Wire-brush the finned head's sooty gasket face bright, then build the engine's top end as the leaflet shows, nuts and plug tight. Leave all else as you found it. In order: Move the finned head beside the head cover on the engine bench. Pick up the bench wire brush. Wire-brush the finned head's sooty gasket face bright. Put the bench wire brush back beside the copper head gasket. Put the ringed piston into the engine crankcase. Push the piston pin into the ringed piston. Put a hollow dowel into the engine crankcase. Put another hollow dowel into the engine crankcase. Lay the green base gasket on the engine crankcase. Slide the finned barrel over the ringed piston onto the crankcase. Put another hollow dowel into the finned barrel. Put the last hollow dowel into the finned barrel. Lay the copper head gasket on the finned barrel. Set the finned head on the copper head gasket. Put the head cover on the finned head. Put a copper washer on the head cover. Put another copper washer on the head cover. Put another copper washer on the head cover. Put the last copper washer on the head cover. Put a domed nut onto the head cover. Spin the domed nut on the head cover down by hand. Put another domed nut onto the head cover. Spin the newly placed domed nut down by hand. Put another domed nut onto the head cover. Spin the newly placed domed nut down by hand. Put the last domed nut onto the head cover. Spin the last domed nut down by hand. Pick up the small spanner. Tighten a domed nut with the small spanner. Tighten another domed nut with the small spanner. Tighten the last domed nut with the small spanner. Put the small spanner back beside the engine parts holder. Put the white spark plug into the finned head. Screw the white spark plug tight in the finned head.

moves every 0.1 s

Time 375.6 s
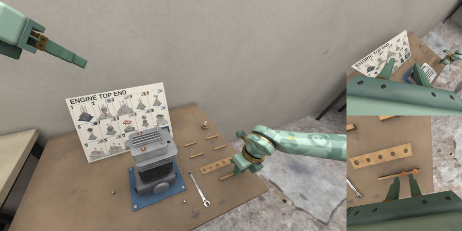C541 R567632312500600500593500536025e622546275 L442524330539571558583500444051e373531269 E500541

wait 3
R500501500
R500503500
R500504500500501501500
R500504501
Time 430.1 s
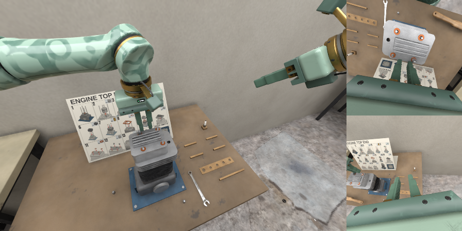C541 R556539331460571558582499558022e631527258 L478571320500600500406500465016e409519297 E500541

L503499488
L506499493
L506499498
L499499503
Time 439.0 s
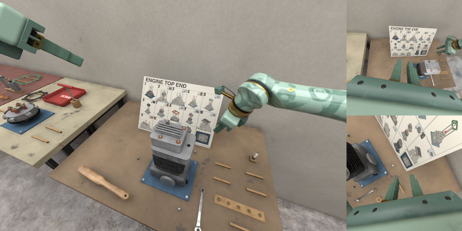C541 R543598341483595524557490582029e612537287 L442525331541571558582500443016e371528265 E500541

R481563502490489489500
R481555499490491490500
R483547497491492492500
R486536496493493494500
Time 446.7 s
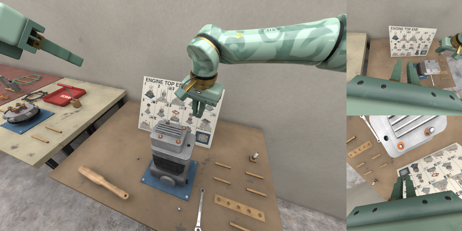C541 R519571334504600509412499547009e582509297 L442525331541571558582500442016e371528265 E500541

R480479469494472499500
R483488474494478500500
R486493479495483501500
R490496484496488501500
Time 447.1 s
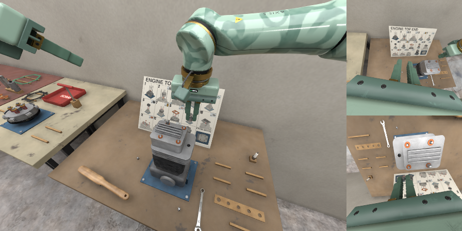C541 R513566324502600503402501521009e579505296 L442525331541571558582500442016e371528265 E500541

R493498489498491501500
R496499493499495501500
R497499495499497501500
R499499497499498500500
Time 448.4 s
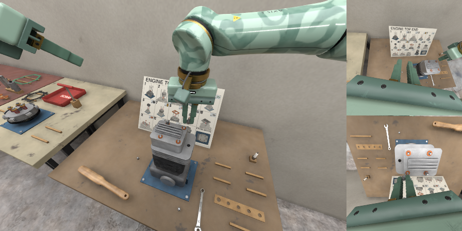C541 R510566321501600500401501510009e578505297 L442524331541571558582500442016e371528265 E500541

R496503500
R497503500
R497503501
R496503501
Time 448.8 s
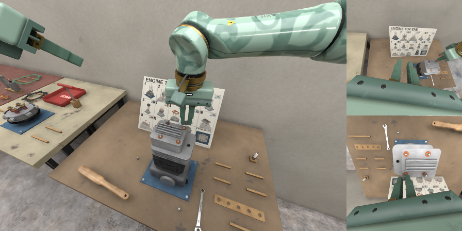C541 R509568321501600500401501511009e576506297 L442524331541571558582500442016e371528265 E500541

R496503500
R497504500
R499503500
R500503500
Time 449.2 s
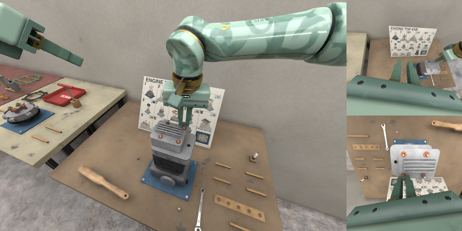C541 R507569321501600500401501511009e575507298 L442524331541571558582500442016e371528265 E500541

R500503499
R500503499
R501502499
R500502499
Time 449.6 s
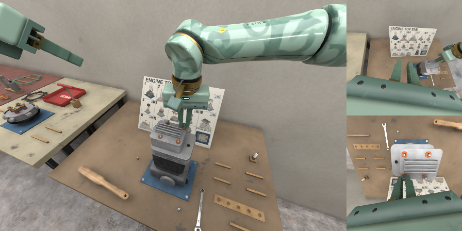C541 R508570321502600501401502510009e575507298 L442524331541571558582500442016e371528265 E500541

R500500499
hold
hold
hold
hold
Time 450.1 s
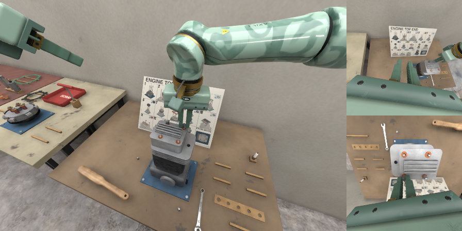C541 R508571321501600500401501511009e575507298 L442524331541571558582500442016e371528265 E500541

hold
R500499500500503500500
R500501500500509501500
R500503499500514501500
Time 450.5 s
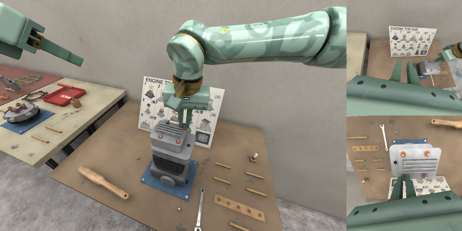C541 R508571321501600500401501514009e576508298 L442524331541571558582500442016e371528265 E500541

R500503499500515501500
R500503499500515500500
R500503499500515500500
R500503499500515500500
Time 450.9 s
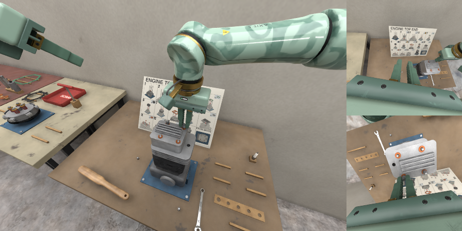C541 R508571321501600500407500538009e576508299 L442525331541571558582500442016e371528265 E500541

R500502499500514501500
R500502499500515501500
R500502499500515501500
R500502499500512501500
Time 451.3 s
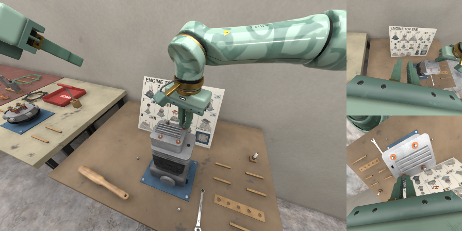C541 R508571321501600500418500557009e576508299 L442525331541571558582500442016e371528265 E500541

hold
hold
R499502499500500500500
hold
hold
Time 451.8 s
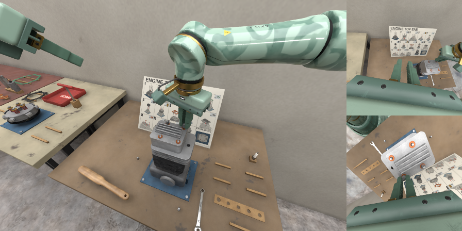C541 R508571321500600500421500561009e576509299 L442524331541571558582500442016e371528265 E500541

hold
R499501499
R499500499
R499499499
R499498499
hold
hold
R500499499500500500500
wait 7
R500499499500500500510
R500499499500500500506
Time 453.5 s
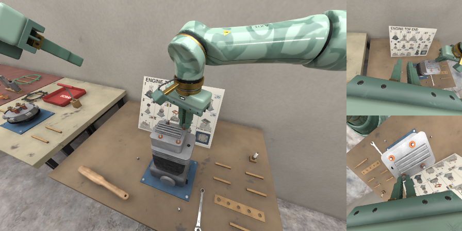C541 R508571321501600500421501561014e576509298 L442524331541571558582500442016e371528265 E500541

R500498499
hold
R500499500
hold
R500500501
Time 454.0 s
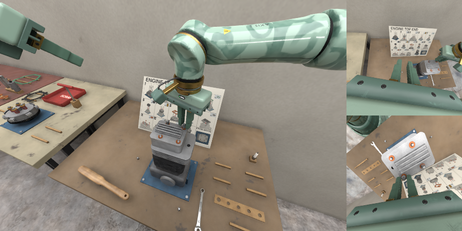C541 R508571321501600500421501561015e576508298 L442525331541571558582500442016e371528265 E500541

R503500507
R506500512500498500500
R507500509500493500500
R507500502500489500500
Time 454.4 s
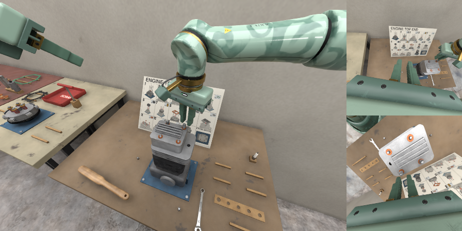C541 R510571324501600500418501558015e577509298 L442525331541571558582500442016e371528265 E500541

R507500497500486500500
R507500496499486500500
R507500497499486500500
R506500497499487500500
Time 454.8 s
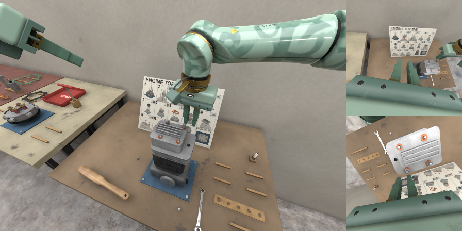C541 R512571324500600499409501543015e580508298 L442524331541571558582500442016e371528265 E500541

R503500496499492500500
R500499495500497500500
R496499489
R496499486
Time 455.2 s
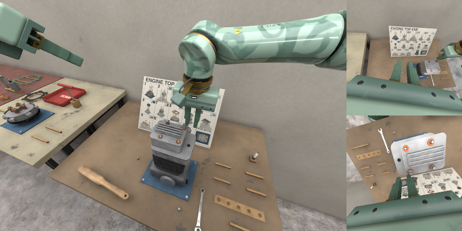C541 R513571322500600499406500533015e581508297 L442525331541571558582500442016e371528265 E500541

R501500489
R503500494
R501499505
R498500509
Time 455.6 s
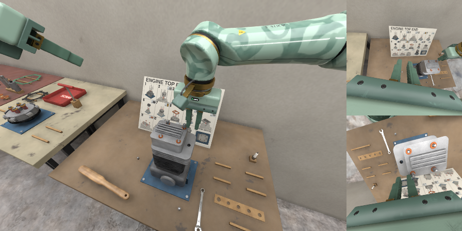C541 R514571321500600499406501533015e582508297 L442524331541571558582500443016e372528266 E500541

R495500500
R494500490
R500500490
R503500496
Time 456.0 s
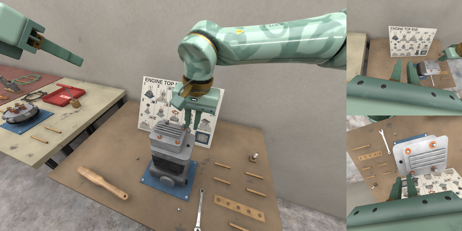C541 R513571319500600499406501533015e581508297 L442525331541571558582500442016e371528265 E500541

R502500507
R498500509
R495500498
R495499488
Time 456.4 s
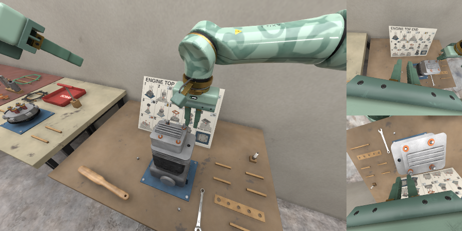C541 R513571322500600498406501533015e580508297 L442525331541571558582500442016e371528265 E500541

R501499490
R504499495
R501499505
R498500508
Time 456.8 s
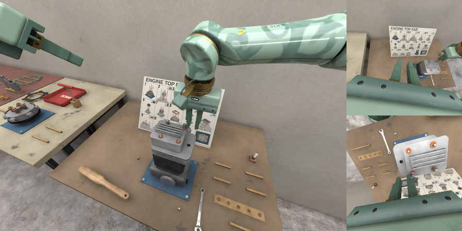C541 R514571321500600499406501533015e582508297 L442524331541571558582500443016e372528266 E500541

R495501499
R495501490
R500501490
R503500496
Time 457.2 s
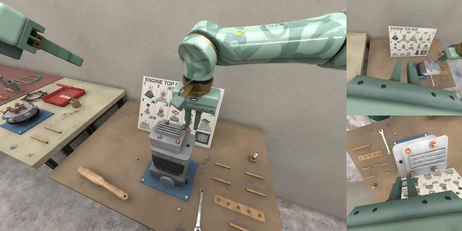C541 R513571319500600499406501533015e581508297 L442525331541571558582500442016e371528265 E500541

R502500506
R499500508
R495500498
R495499489
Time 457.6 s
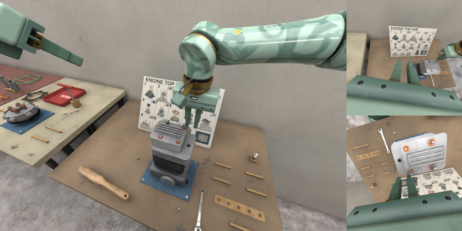C541 R513571321500600499406501534015e581508297 L442525331541571558582500443016e371528265 E500541

R500499490
R503499496
R502499507
R499500509
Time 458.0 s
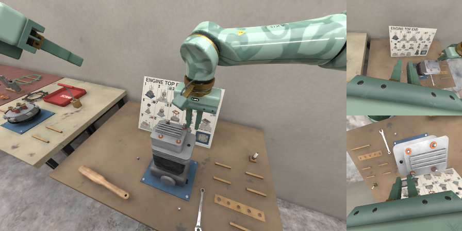C541 R514571321500600498406501533015e582508297 L442524331541571558582500442016e372528265 E500541

R495500499
R495500489
R500499490
R503499496
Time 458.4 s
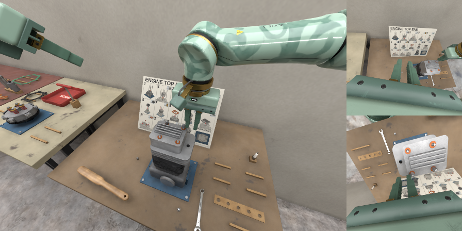C541 R513571319500600499406501533015e581508297 L442525331541571558582500442016e371528265 E500541

R502500506
R499501508
R495500499
R495499489
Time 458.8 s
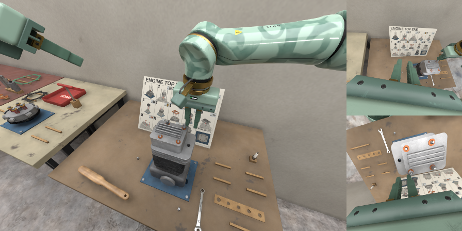C541 R513571321500600499406501533015e581508297 L442525331541571558582500443016e371528265 E500541

R500499490
R504499495
R501499505
R498500508
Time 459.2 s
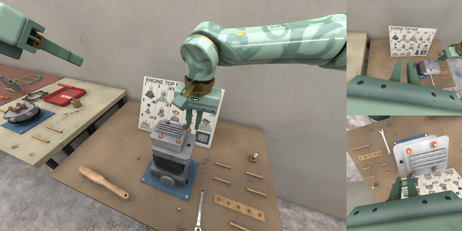C541 R514571321500600499406501533015e582508297 L442524331541571558582500442016e372528266 E500541

R495500499
R495499490
R500499490
R503499495
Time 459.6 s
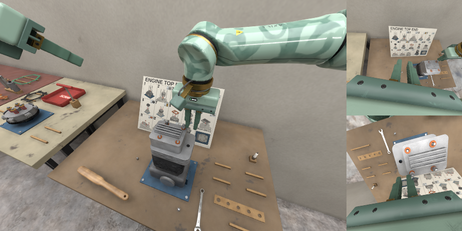C541 R513571319501600499406501533015e581508297 L442525331541571558582500442016e371528265 E500541

R501499505
R499500508
R495500499
R495500490
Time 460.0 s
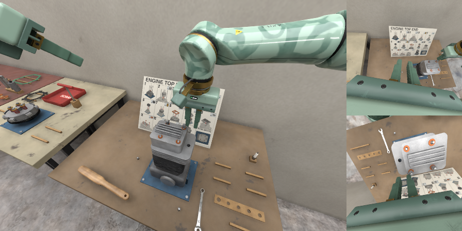C541 R513571321500600498406501533015e581508297 L442524331541571558582500443016e371528265 E500541

R499500490
R503500496
R502499506
R500500510
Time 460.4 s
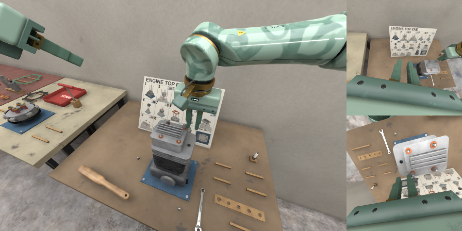C541 R514571321500600499406501533015e582508297 L442524331541571558582500443016e372528265 E500541

R498500506
hold
hold
hold
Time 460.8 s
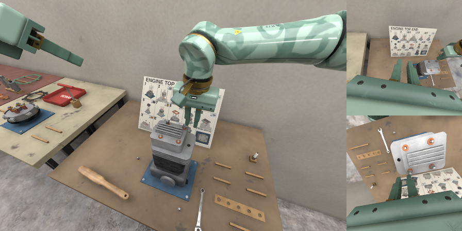C541 R513571322500600498406501533015e581508297 L442524331541571558582500442016e371528265 E500541

R498500493
R496499487
R501499490
R504499494
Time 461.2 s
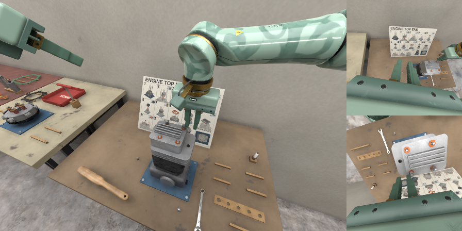C542 R513571319500600499406501534015e581508296 L442525331541571558582500442016e371528265 E500541

R502499504
R499500509
R495501500
R494500489
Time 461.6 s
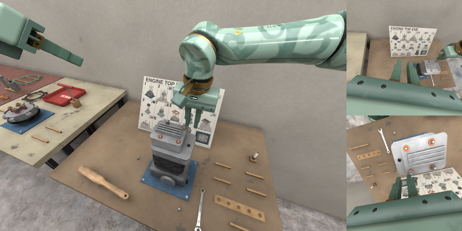C541 R513571322500600498406501533015e581508297 L442525331541571558582500443016e371528265 E500541

R500499490
R504499494
R502499504
R499500509
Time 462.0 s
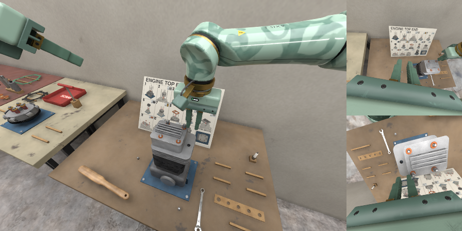C541 R514571321500600499406501533015e582508297 L442524331541571558582500443016e372528266 E500541

R496500500
R495500489
R500499489
R503499495
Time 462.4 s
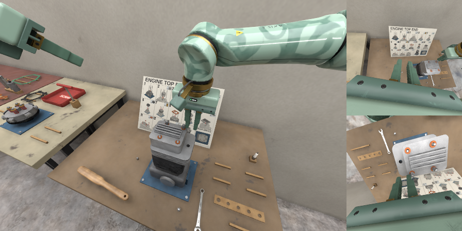C541 R513571319500600499406501533015e581508297 L442524331541571558582500442016e371528265 E500541

R502499506
R499500509
R495500500
R495500489
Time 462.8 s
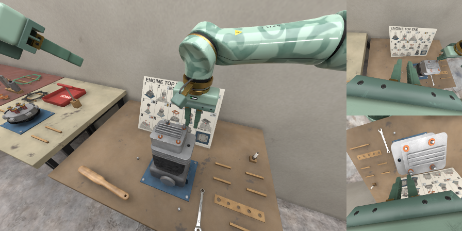C541 R513571321500600499406501534015e580508297 L442525331541571558582500443016e371528265 E500541

R500499489
R504499493
R501499504
R498500509
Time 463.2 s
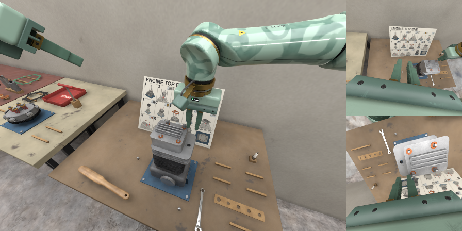C541 R514571321500600499406501533015e582508297 L442524331541571558582500443016e372528266 E500541

R496501500
R495500490
R499500490
R503499495
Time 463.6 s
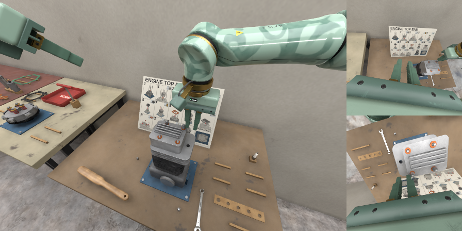C541 R513571319500600499406501533015e581508297 L442524331541571558582500442016e371528265 E500541

R502499506
R499500509
R496500499
R495500489
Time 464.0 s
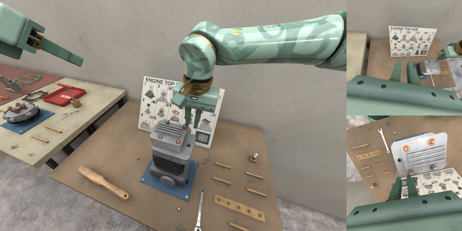C541 R513571321500600498406501533015e581508297 L442525331541571558582500443016e371528265 E500541

R500499490
R503499495
R502499506
R499500509
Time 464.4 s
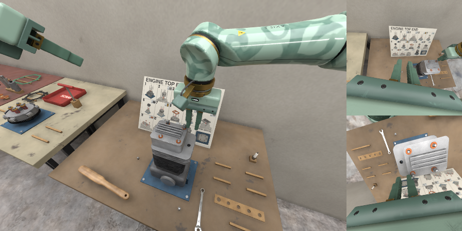C541 R514571321500600498406501533015e582508297 L442524331541571558582500442016e372528266 E500541

R496500500
R494500490
R499500490
R503500495
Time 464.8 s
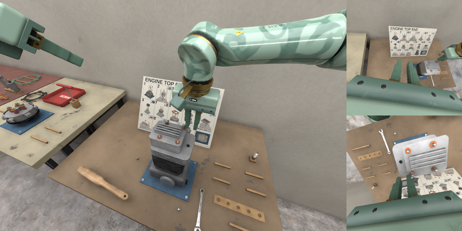C541 R513571319500600499406501533015e581508297 L442525331541571558582500442016e371528265 E500541

R502500506
R499500509
R496500499
R494500489
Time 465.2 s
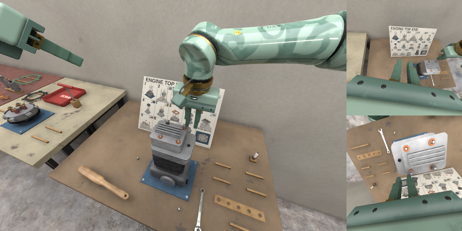C541 R513571322500600498406501533015e581508297 L442524331541571558582500442016e371528265 E500541

R500499490
R503499496
R502499506
R499501509
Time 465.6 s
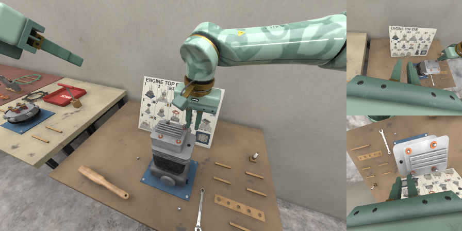C541 R514571321500600498406501533015e582508297 L442524331541571558582500443016e372528265 E500541

R496500500
R494500490
R499499490
R503499495
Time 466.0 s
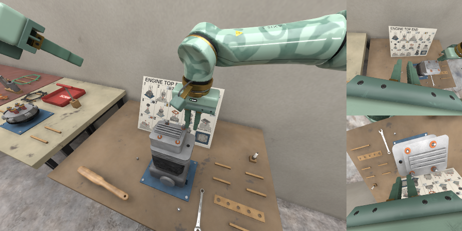C541 R513572319500600499406501533015e581508297 L442525331541571558582500442016e371528265 E500541

R502499505
R499500509
R496500500
R494500490
